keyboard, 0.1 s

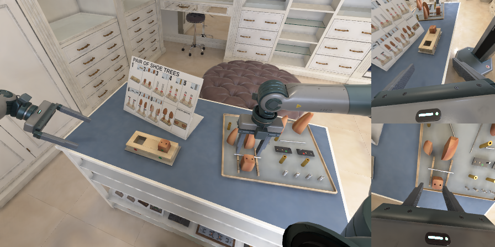R 238 555 391, 0 100 0, 99 0 -14, 64. L -426 544 475, 79 62 2, 2 0 -100, 128. Base. Head -19 46. Camera 679, 0 72 69, 100 0 0

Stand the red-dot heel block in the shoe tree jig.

R> d5 f2 s1
